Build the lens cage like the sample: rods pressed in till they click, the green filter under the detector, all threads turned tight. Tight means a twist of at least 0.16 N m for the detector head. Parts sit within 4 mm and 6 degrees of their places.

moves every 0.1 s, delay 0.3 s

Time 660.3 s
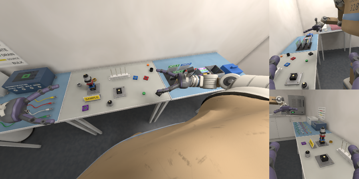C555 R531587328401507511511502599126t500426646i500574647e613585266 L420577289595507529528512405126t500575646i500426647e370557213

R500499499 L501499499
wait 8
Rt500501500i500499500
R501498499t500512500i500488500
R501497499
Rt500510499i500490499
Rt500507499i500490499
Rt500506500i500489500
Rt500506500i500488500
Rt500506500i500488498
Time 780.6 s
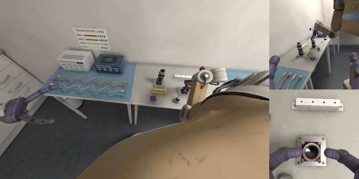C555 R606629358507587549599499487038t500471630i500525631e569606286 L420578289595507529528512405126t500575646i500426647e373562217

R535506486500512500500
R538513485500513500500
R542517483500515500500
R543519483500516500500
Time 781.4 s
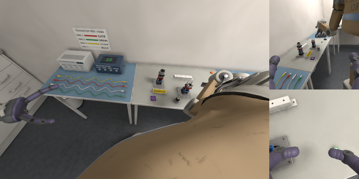C555 R637633346523586545588501452049t500467630i500532631e575602293 L420578289595507529528512405126t500575646i500426647e373562217

R545520482499516499500
R544520482499516499500
R543519482499516498500
R541517483499515498500
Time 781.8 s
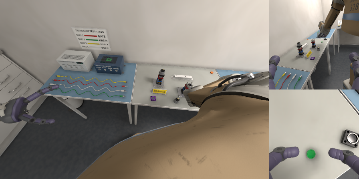C555 R657642339532587538575501433049t500467630i500532631e575595308 L420578289595507529528512405126t500575646i500426647e373562217

R537514486500513499500
R528510489500510499500
R517505493500506499500
R508501496500503499500
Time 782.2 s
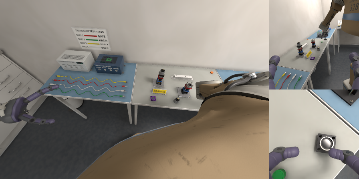C555 R675651332540587529558501418049t500467630i500532631e587587312 L420578289595507529528512405126t500575646i500426647e373562217

R502499498
hold
hold
hold
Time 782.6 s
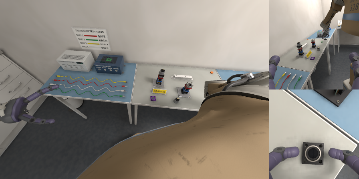C555 R682654330542587526551500414049t500467630i500532631e594584310 L419578289595507529528512405126t500575646i500426647e372562217

hold
R500498498
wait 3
R498504499
R496509499
R497512499
R498513499
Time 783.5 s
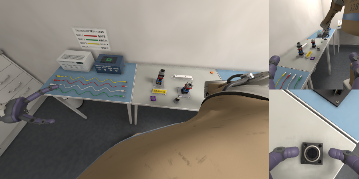C555 R682654329543587526551500414049t500467630i500532631e594584310 L419578289595507529528512405126t500575646i500426647e372562217

R499507499
hold
hold
hold
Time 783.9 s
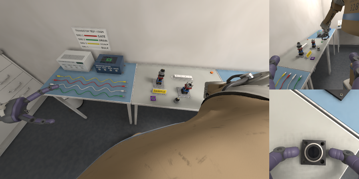C555 R681659329543587526551500414049t500467630i500532631e594585308 L420578289595507529528512405126t500575646i500426647e373562217

Rt500505500i500495500
hold
Ri500495500
Rt500506500i500495500
Rt500501500i500499499
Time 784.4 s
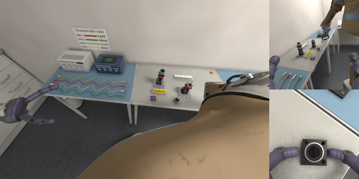C555 R681660329543587526551500414047t500468630i500531631e594585308 L419578289595507529528512405126t500575646i500426647e373562217

Rt500503499i500496498
Rt500504498i500492497
Rt500505498i500491497
Ri500491497
Rt500505498
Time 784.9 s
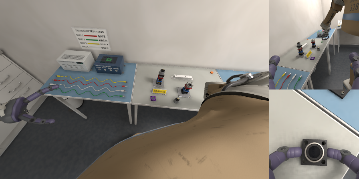C555 R681660329543587526551500414038t500473630i500527630e594585308 L419578289595507529528512405126t500575646i500426647e372562217

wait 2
R500494499
R500488499
R498479499
R495473500500499500500
R487465503500495500500
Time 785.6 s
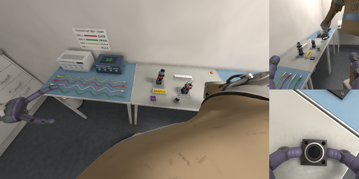C555 R681659330543587526551500414037t500473630i500527630e594585308 L419578289595507529528512405126t500575646i500426647e372562217

R478459506500492500500
R470460510500490500500
R466464512500488501500
R462466514500486501500
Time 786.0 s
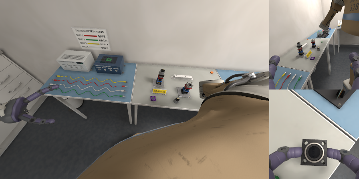C555 R676646331542587528555500417037t500473630i500527630e590585311 L419578289595507529528512405126t500575646i500426647e372562217

R461469515501485500500e507524456
R460474515501485501500e513523445
R455478515500483502500e511517449
R452483514500483502500e500511466
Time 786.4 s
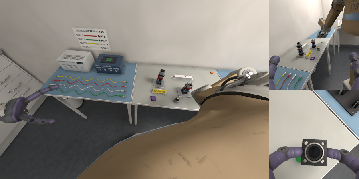C555 R661630337537586535569499428037t500473630i500527630e584592306 L420578289595507529528512405126t500575646i500426647e373562217

R452488515500483501500
R453493516500483501500
R453499516500483501500
R454504515501482501500
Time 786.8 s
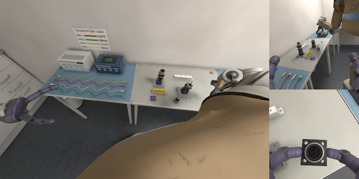C555 R638622346526587543586499449037t500473630i500527630e587601284 L419578289595507529528512405126t500575646i500426647e373562217

R454507515501482501500
R457507515500484500500
R462507514500487500500
R472505510500490501500
